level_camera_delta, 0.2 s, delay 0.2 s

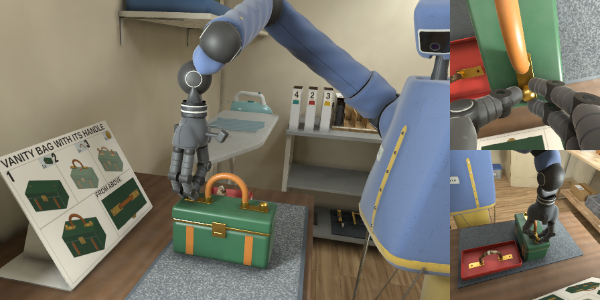R -64 335 833, 0 100 -1, -48 -1 -88, 6, tips 0 -15 176, 15 13 177, -15 14 178. Camera 496, 1 27 96, 100 -5 0

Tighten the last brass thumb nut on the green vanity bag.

R501500498501571499494t500507497i500495498m500494498
